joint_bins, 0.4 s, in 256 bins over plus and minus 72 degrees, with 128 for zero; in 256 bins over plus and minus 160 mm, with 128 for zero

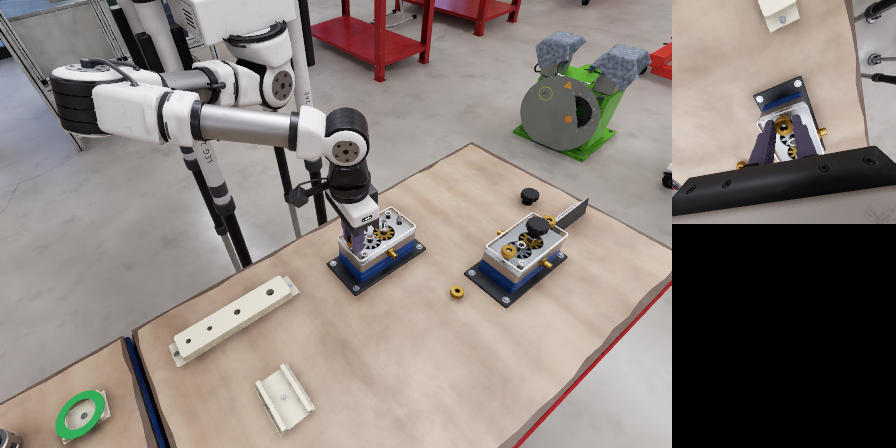R joints 72 109 -90 129 -74 78 153, 607 -41 98, 0 1 -100, -99 15 1, 24. Torso joints 637. Base. Camera 988 -297 615, -60 35 -72, 57 82 -7

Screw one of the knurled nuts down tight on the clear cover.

128 129 127 128 129 127 142 89 128 128 128 128
